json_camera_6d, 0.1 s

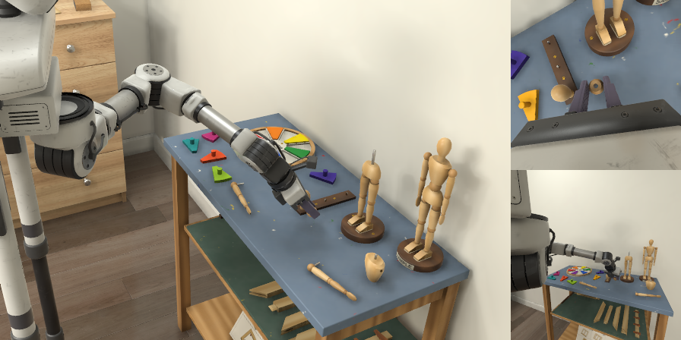R 144 100 1625, 58 60 55, 24 52 -82, 26. Base. Camera 993, 4 -85 -53
{"arm": {"position": [0.144, 0.100, 1.625], "rotation": [0.778, -0.607, -0.162, 0.239, 0.525, -0.817], "gripper": 0.026}, "base": [0.000, 0.000, 0.000]}

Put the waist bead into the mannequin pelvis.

{"arm": {"position": [0.159, 0.070, 1.598], "rotation": [0.776, -0.608, -0.168, 0.239, 0.530, -0.814], "gripper": 0.000}, "base": [0.000, 0.000, 0.000]}
